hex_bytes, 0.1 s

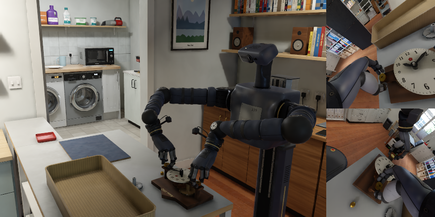R 24 575 1239, 0 100 0, 66 0 -75, 31, tips 15 24 125, 24 70 125, 6 70 125, -10 40 66, -22 39 60. L 146 575 1071, -1 100 0, 67 0 74, 31, tips 15 -24 124, 23 -69 125, 7 -70 126, -10 -40 66, -21 -39 60. Base. Camera 666, 0 25 97, 100 -1 0

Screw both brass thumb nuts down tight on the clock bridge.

8048027FA7FB7FF571ADF8008008008008008008008008008008008008008008008008008008067FE57DACE800800800800800800800800800800800800800800800800800800
